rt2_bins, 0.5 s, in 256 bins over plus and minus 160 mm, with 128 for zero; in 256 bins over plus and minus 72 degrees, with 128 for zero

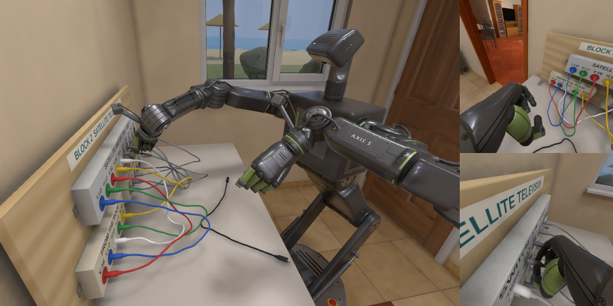R 669 -227 202, 46 -14 -87, -29 -96 0, 0, tips 16 37 105, 18 58 108, 7 45 63, -10 43 56, -22 42 51. L 451 130 258, 36 -53 -77, -82 -57 0, 10, tips 17 -29 106, 17 -65 108, 6 -44 74, -10 -40 66, -22 -39 60. Base. Camera 707 537 574, -43 -78 -45, -88 47 3

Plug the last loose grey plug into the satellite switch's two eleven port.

0 136 128 129 128 128 128 255 128 128 129 128 128 128 128 128 128 128 128 128 128 128 128 127 128 128 128 128 128 228 128 128 128 128 128 128 128 128 128 128 128 128 128 128 128 128 128 128
